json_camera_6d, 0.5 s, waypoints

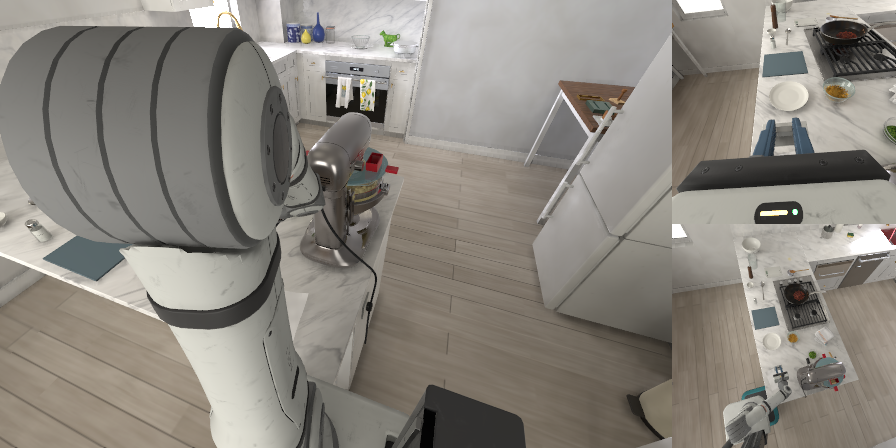R -231 -6 648, -77 22 60, 36 -63 69, 23. Base. Head -70 42. Camera 731, 0 -74 -67
{"arm": {"position": [-0.231, -0.006, 0.648], "rotation": [-0.525, -0.746, -0.409, 0.356, -0.629, 0.692], "gripper": 0.023}, "base": [0.000, 0.000, 0.000], "head": [-1.223, 0.734]}

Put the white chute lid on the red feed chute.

{"arm": {"position": [-0.039, 0.009, 0.591], "rotation": [-0.528, -0.748, -0.402, 0.359, -0.626, 0.692], "gripper": 0.000}, "base": [0.000, 0.000, 0.000], "head": [-1.220, 0.734]}
